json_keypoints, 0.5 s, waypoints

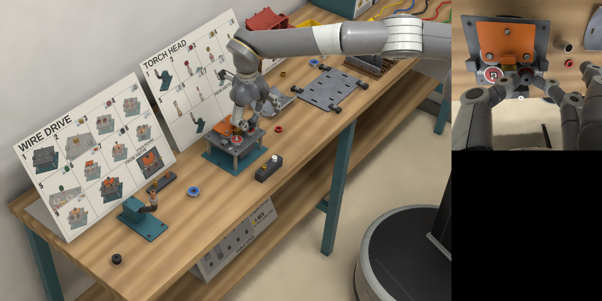R 677 -308 985, -10 -4 -99, -93 -35 10, 19, tips 0 -23 176, 30 95 176, 0 19 178, -30 95 176. Base. Camera 1447 955 2221, -35 -65 -68, -88 48 0
{"arm": {"points": [688.8, -303.2, 1104.6, 695.3, -300.7, 983.3, 659.1, -314.4, 987.3], "thumb": [0.0, -22.7, 175.7], "index": [30.3, 95.3, 176.4], "middle": [0.0, 19.5, 177.6], "ring": [-30.3, 94.9, 176.2]}, "base": [0.0, 0.0, 0.000]}

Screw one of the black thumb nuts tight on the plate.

{"arm": {"points": [679.8, -296.6, 1109.6, 682.2, -286.6, 987.9, 671.3, -330.6, 992.6], "thumb": [0.0, -26.6, 175.6], "index": [30.3, 94.9, 176.5], "middle": [0.0, 23.5, 178.0], "ring": [-30.3, 94.5, 176.3]}}
